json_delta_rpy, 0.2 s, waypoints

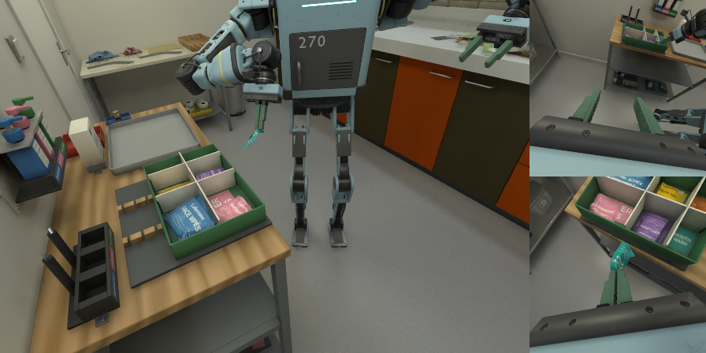R 433 -220 966, 53 -13 -84, -24 -97 0, 2. L 375 370 1106, 42 -70 -58, -86 -52 1, 59. Base. Camera 1217 -92 1352, -80 -13 -59, -10 99 -9

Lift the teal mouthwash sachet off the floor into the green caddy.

{"right": {"position": {"x": 15.3, "y": -39.0, "z": 21.4}, "rotation": {"roll": 1.0, "pitch": 3.4, "yaw": 0.5}, "grip": 0.01}, "left": {"position": {"x": -0.1, "y": -0.4, "z": 0.2}}, "base": {"forward": 0.1, "left": 0.0, "turn_left": 0.0}}
